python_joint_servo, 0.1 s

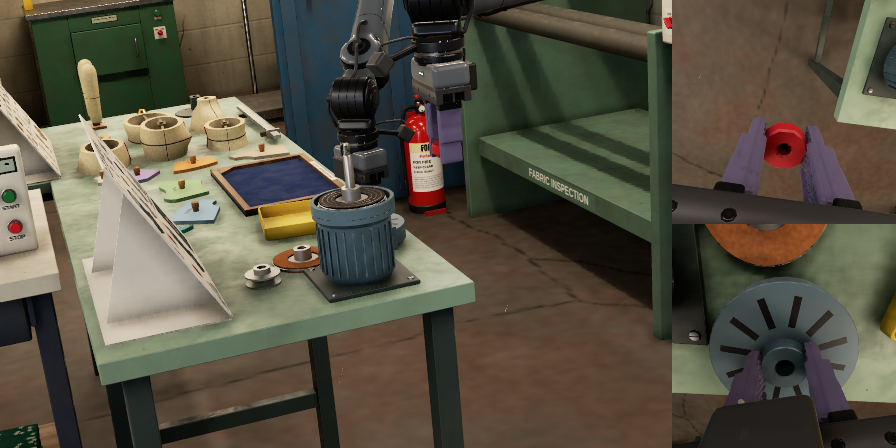R joints -22 16 -38 84 4 -58 37, 158 -129 51, 0 0 -100, 0 -100 0, 37. L joints -22 14 -20 118 68 -95 119, 261 258 255, 0 0 -100, -29 -96 0, 32. Torso joints 712. Base. Camera 1122 1438 644, -47 -82 -31, -84 53 -11
right.servo_j([-0.379, 0.274, -0.669, 1.474, 0.073, -1.011, 0.650])
right.gripper.move(0.037)
left.servo_j([-0.382, 0.244, -0.350, 2.054, 1.186, -1.662, 2.076])
left.gripper.move(0.032)
torso.move(0.712)
base.move(0.000, 0.000, 0.000)

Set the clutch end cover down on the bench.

right.servo_j([-0.367, 0.263, -0.670, 1.435, 0.069, -0.987, 0.651])
right.gripper.move(0.000)
left.servo_j([-0.382, 0.241, -0.348, 2.052, 1.186, -1.661, 2.072])
left.gripper.move(0.000)
